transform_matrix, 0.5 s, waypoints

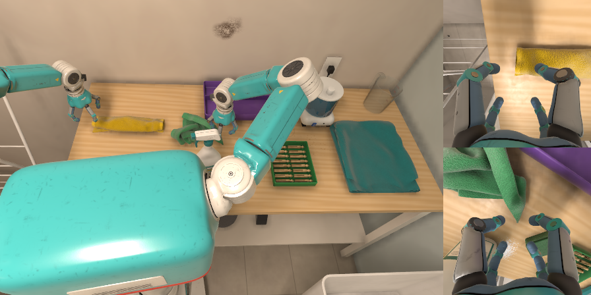R 423 -337 92, 0 0 -100, -43 -90 0, 56, tips 0 -35 123, 34 0 123, 0 35 123, -34 0 123. L 565 179 103, 7 -1 -100, 60 -80 5, 77, tips 0 45 123, 45 0 123, 0 -45 123, -45 0 123. Base. Camera -244 -152 992, 54 -15 -83, -18 -98 7
right matrix: 0.905 -0.426 -0.003 0.423 -0.426 -0.905 0.003 -0.337 -0.004 -0.001 -1.000 0.092; gripper: 0.056; thumb: 0.000 -0.035 0.123; index: 0.034 0.000 0.123; middle: 0.000 0.035 0.123; ring: -0.034 0.000 0.123
left matrix: 0.797 0.600 0.067 0.565 0.602 -0.799 -0.009 0.179 0.048 0.047 -0.998 0.103; gripper: 0.077; thumb: 0.000 0.045 0.123; index: 0.045 0.000 0.123; middle: 0.000 -0.045 0.123; ring: -0.045 0.000 0.123
base: 0.000 0.000 0.000

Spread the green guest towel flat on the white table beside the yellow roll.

right matrix: 0.912 -0.411 0.001 0.422 -0.411 -0.911 0.008 -0.334 -0.002 -0.008 -1.000 0.014; thumb: 0.000 -0.035 0.124; index: 0.035 0.000 0.123; ring: -0.035 0.000 0.123
left thumb: 0.000 0.046 0.123
